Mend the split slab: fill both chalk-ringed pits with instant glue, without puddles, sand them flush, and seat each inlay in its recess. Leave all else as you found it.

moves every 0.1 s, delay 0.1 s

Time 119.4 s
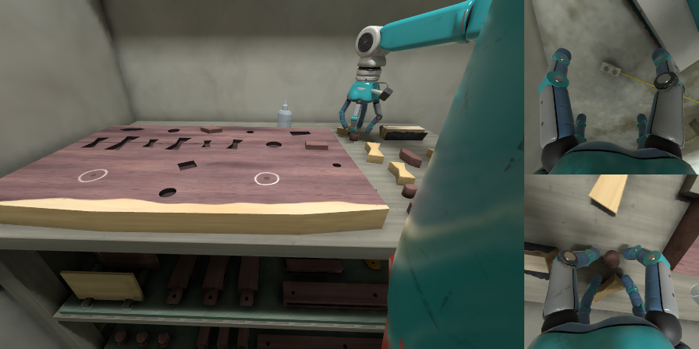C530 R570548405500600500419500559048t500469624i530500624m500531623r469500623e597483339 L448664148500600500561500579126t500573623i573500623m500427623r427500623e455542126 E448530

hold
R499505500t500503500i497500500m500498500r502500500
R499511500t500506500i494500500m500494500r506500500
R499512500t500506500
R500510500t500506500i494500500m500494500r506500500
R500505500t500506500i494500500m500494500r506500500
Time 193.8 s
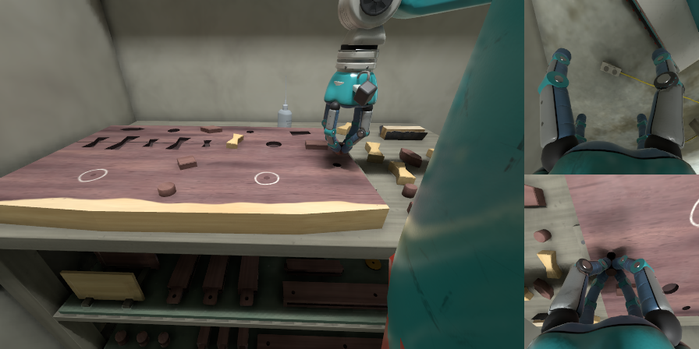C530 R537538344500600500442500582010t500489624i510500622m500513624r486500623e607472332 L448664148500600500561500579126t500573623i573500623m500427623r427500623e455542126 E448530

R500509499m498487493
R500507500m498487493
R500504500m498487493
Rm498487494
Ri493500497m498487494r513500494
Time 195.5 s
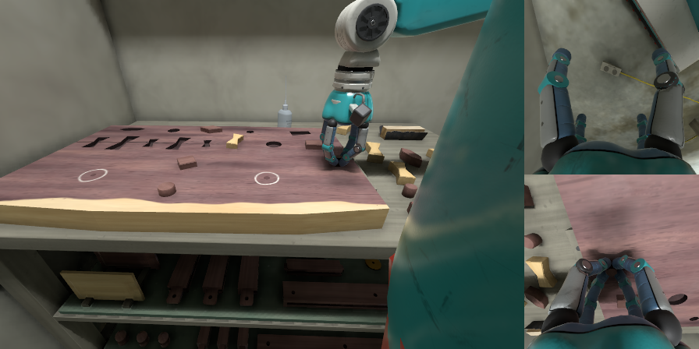C530 R536544344500600500442500582010t500489624i511500622m500513624r486500623e606473332 L448664148500600500561500579126t500573623i573500623m500427623r427500623e455542126 E448530

Ri493501497m498487494r513501494
Ri491501496m498485493r514501493
Rt499509496i490501495m498484492r515501492
Rt500507497i492501496m498487494r512501494
R500501500t500503499i497500499m499496498r504500498
Rt500499500i501500500m500501500r499500500
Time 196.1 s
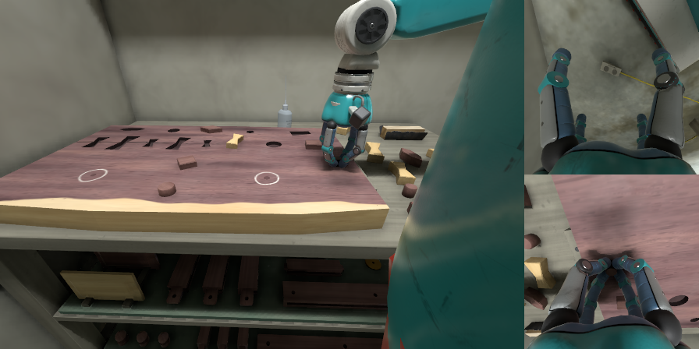C530 R536545344500600500442500582010t500489624i511500623m500513624r486500623e606473333 L448664148500600500561500579126t500573623i573500623m500427623r427500623e455542126 E448530

Rt500498499i503500500m500503500r498500500
Rt500496499i504500500m500504500r497500500
R501499500t500496500i505500500m500505501r496500500
R501497499t500487499i512500500m500513500r488500499
R505487498t500481500i519500500m500523499r480500499
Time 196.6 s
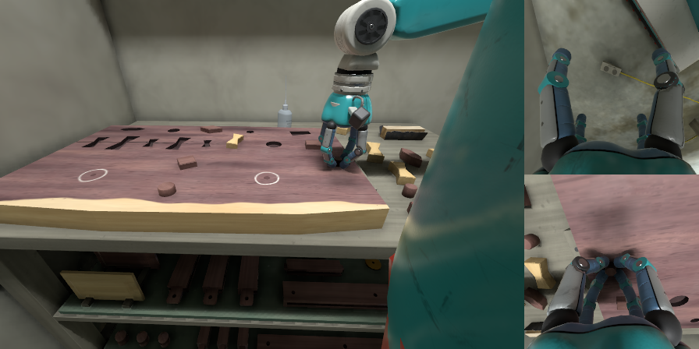C530 R536545344500600500442500582017t500485623i514500623m500515624r483500624e606473333 L448664149500600500561500579126t500573623i573500623m500427623r427500623e455542126 E448530

R512478497t500480499i520500500m500521498r481500499
R527482493t500487500m500514499r488500500
R541491490m500505500
R549496489
R550498489e532527443
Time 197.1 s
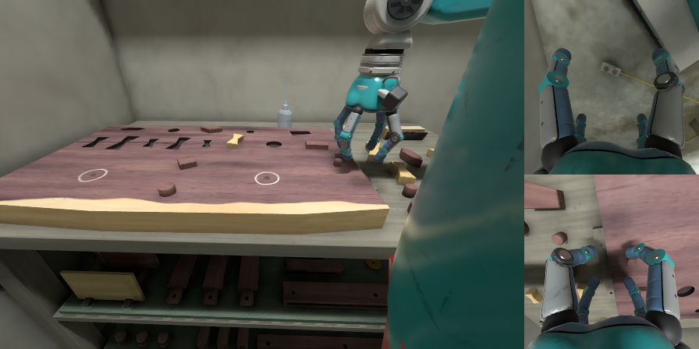C530 R548538341500600500442500582060t500464623i535500623m500537623r464500623e617477320 L448664148500600500561500579126t500573623i573500623m500427623r427500623e455542126 E448530

R549498490e526525442
R548499489e519522442
R549499489e514516443
R549499489e508516445
R549499489e503512450
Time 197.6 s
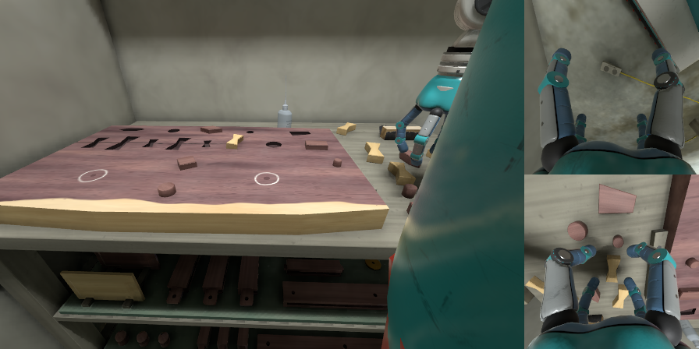C530 R575538335499600500442500582060t500463623i536500623m500537623r463500623e630489288 L448664149500600501561500579126t500573623i573500623m500427623r427500623e455542126 E448530

R548499490e499513454
R548500489e497508459
R548500489e495507465
R549499490e494507469
R548500490e494505474
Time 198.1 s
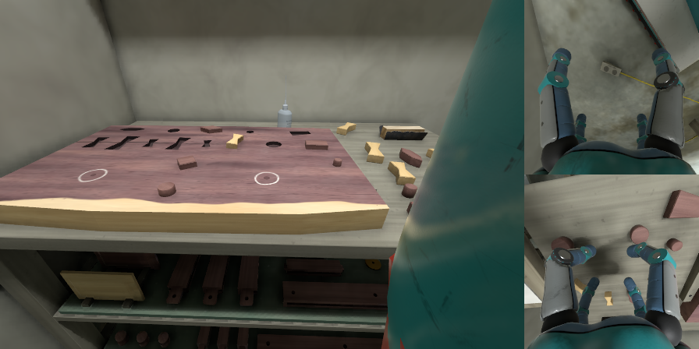C530 R603538329500600500443500582060t500463623i536500623m500537623r463500623e630495263 L448664149500600501561500579126t500573623i573500623m500427623r427500623e455542126 E448530

R542507491e492511481
R533515492e491515486
R521521495e493512492
R510521498e495509496
R502513500e497506499
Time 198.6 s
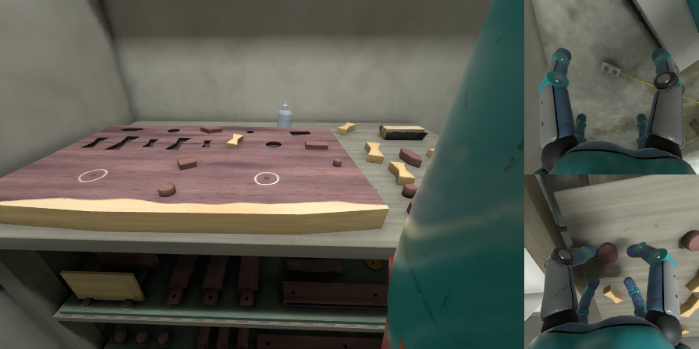C530 R623544324500600500442499582060t500463623i536500623m500537623r463500623e626501253 L448664149500600501561500579126t500573623i573500623m500427623r427500623e455542126 E448530

hold
hold
R500499500
hold
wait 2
R501505500499500500500t500505500i495500500m500495500r505500500
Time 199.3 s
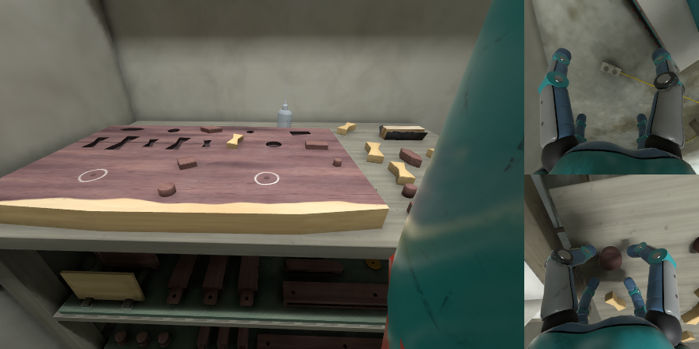C530 R624548324500600501442500582060t500463623i536500623m500537623r463500623e625502252 L448664148500600500561500579126t500573623i573500623m500427623r427500623e455542126 E448530

R501511500
R501512501t500505500m500495500
R500510500t500505500i495500500m500495500r505500500
R499506500t500505500i496500500m500495500r505500500
Rt500505500i496500500m500495500
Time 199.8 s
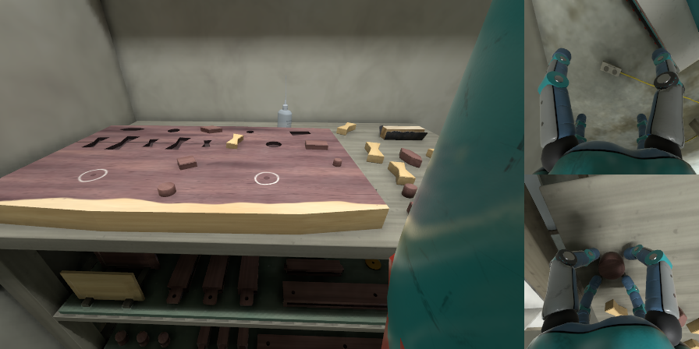C530 R624554324500600500443500582048t500470623i531500623m500531623r469500623e625504253 L448664149500600500561500579126t500573623i573500623m500427623r427500623e455542126 E448530

Rt500505500i496500500m500495500r505500500
Rt500505500i496500500m500495500r505500500
Rt500505500i496500500m500495500
Rt500505500i496500500m500495500r505500500
Rt500500499i496500500m500501500r499500500
Ri495500501
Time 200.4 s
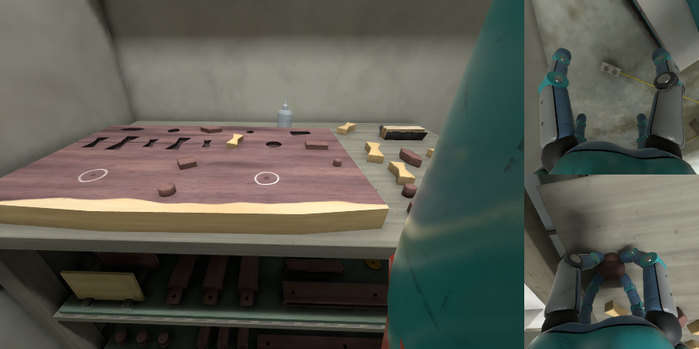C530 R624554324500600500443500582036t500476623i524500623m500526624r475500623e624504253 L448664149500600501561500579126t500573623i573500623m500427623r427500623e455542126 E448530

Rt500504498i497500499m500495498r504500498
Rt500508498i494500497m500489497r511500497
Rt500509498i492500496m500488496r512500496
Ri491500496
hold
Ri492500497
